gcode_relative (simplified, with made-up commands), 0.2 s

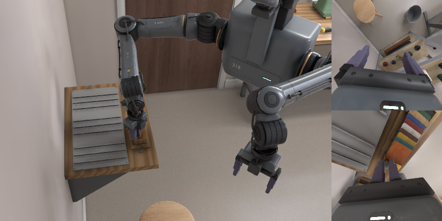R 412 -345 62, 0 0 -100, -99 13 0, 17. L 584 220 413, 0 0 -100, 0 100 0, 94. Base. Camera 1282 328 1331, -60 -37 -71, -56 83 5

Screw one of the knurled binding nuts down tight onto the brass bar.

T1 G91 G1 X0.0 Y0.0 Z0.0 A0.0 B0.0 C-25.4 S13.3
